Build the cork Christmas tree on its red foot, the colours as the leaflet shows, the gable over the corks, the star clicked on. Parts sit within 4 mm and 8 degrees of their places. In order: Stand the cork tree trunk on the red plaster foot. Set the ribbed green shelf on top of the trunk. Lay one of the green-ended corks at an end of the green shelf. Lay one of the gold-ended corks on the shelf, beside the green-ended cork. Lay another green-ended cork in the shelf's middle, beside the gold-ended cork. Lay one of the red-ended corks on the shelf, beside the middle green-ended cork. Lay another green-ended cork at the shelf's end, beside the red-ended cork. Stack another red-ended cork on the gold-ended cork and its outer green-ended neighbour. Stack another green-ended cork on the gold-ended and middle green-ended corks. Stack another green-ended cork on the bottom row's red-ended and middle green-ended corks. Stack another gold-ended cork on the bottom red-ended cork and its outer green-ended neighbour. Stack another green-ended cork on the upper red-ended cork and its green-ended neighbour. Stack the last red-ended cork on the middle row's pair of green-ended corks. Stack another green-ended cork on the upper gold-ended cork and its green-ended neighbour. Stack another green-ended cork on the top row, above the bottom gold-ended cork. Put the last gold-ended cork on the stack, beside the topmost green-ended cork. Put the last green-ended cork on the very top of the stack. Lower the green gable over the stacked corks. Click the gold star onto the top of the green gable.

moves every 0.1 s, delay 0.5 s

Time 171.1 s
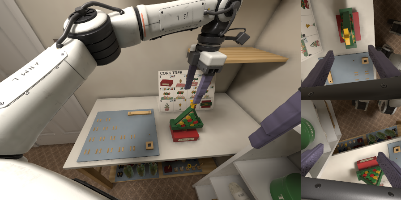C541 R571553269500600500406500535128e624505220 L540568332500600501509501400103e468513315 E520541

hold
hold
hold
hold
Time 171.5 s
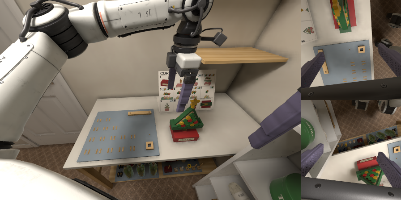C541 R571553269500600500406500535128e624505220 L526568328501600501508501400128e453512318 E520541

hold
hold
hold
hold
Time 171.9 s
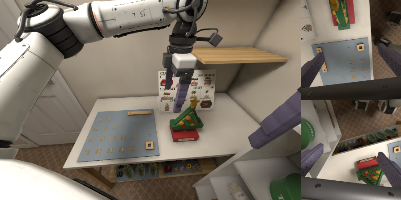C541 R571553269500600500406500535128e624505220 L524568328500600500508500400128e450513319 E520541

hold
hold
hold
hold
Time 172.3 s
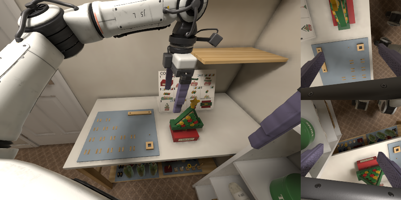C541 R571553269500600500406500535128e624505220 L524568328500600500508500400128e451513319 E520541

hold
hold
hold
hold
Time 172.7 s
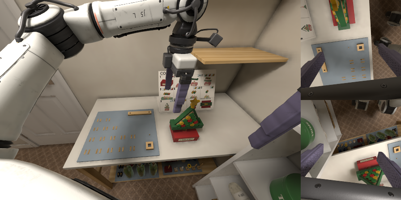C541 R571553269500600500406500535128e624505220 L524568328500600500508500400128e451513319 E520541

done
